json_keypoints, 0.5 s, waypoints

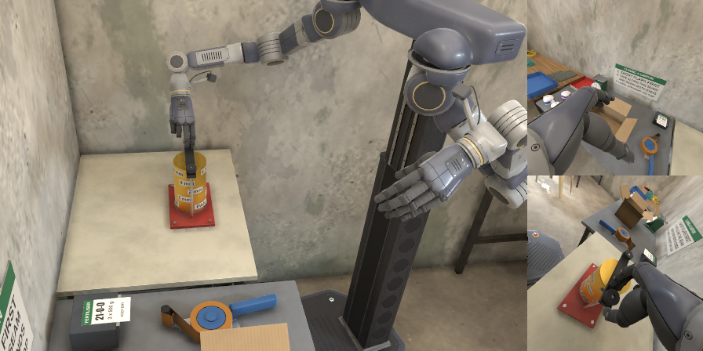R 452 -384 214, 0 0 -100, 17 99 0, 41, tips 15 19 124, 23 75 126, 6 75 125, -10 40 66, -21 39 59. L 278 391 552, 50 -50 -71, -78 -62 -11, 96, tips 15 12 123, 21 -106 124, 4 -106 125, -13 -107 122, -28 -104 102. Base. Camera 828 1007 1132, -34 -73 -59, -92 38 7
{"right": {"points": [452.0, -384.1, 333.6, 446.5, -414.2, 213.6, 456.9, -354.5, 213.5], "thumb": [15.1, 19.1, 124.2], "index": [23.5, 74.6, 125.9], "middle": [6.5, 74.7, 124.9], "ring": [-9.7, 39.8, 66.0], "little": [-21.4, 39.3, 59.3]}, "left": {"points": [218.7, 451.0, 637.9, 232.9, 355.6, 546.0, 323.3, 427.1, 558.9], "thumb": [15.1, 12.0, 123.1], "index": [21.1, -105.7, 124.2], "middle": [4.0, -106.2, 125.3], "ring": [-12.5, -106.9, 121.5], "little": [-28.1, -104.4, 102.2]}, "base": [0.0, 0.0, 0.000]}

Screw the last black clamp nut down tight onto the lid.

{"right": {"points": [452.7, -383.9, 333.5, 465.4, -411.3, 213.5, 440.2, -356.3, 213.5], "thumb": [15.2, 18.6, 124.3], "index": [23.9, 75.2, 125.8], "ring": [-9.7, 39.9, 66.2], "little": [-21.0, 39.1, 59.3]}, "left": {"points": [219.1, 451.7, 637.6, 233.3, 356.2, 545.7, 323.7, 427.7, 558.6], "thumb": [15.0, 11.9, 123.1]}}
